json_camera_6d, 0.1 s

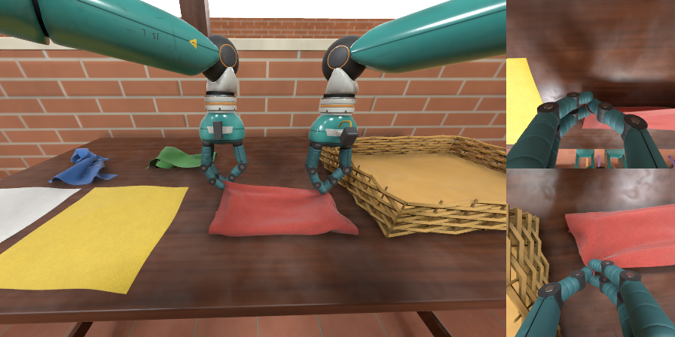R 156 35 371, -1 94 33, -100 -2 4, 0, tips 0 -5 146, 12 5 148, -12 2 146. L -63 29 377, -1 94 33, 100 2 -3, 0, tips 0 5 143, 12 -5 145, -12 -6 145. Base. Head 0 29. Camera 260, 0 -88 -48
{"right": {"position": [0.156, 0.035, 0.371], "rotation": [-0.043, 0.332, -0.942, -0.999, -0.021, 0.038], "gripper": 0.000, "thumb": [0.000, -0.005, 0.146], "index": [0.012, 0.005, 0.148], "middle": [-0.012, 0.002, 0.146]}, "left": {"position": [-0.063, 0.029, 0.377], "rotation": [0.037, -0.330, 0.943, 0.999, 0.018, -0.033], "gripper": 0.000, "thumb": [0.000, 0.005, 0.143], "index": [0.012, -0.005, 0.145], "middle": [-0.012, -0.006, 0.145]}, "base": [0.000, 0.000, 0.000], "head": [0.001, 0.500]}

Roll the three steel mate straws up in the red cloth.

{"right": {"position": [0.156, 0.040, 0.377], "rotation": [-0.038, 0.345, -0.938, -0.999, -0.019, 0.033], "gripper": 0.000, "thumb": [0.000, 0.010, 0.139], "index": [0.012, -0.008, 0.141], "middle": [-0.012, -0.008, 0.141]}, "left": {"position": [-0.063, 0.033, 0.384], "rotation": [0.037, -0.340, 0.940, 0.999, 0.018, -0.032], "gripper": 0.000, "thumb": [0.000, -0.002, 0.140], "index": [0.012, 0.001, 0.143], "middle": [-0.012, 0.001, 0.143]}, "base": [0.000, 0.000, 0.000], "head": [0.001, 0.500]}
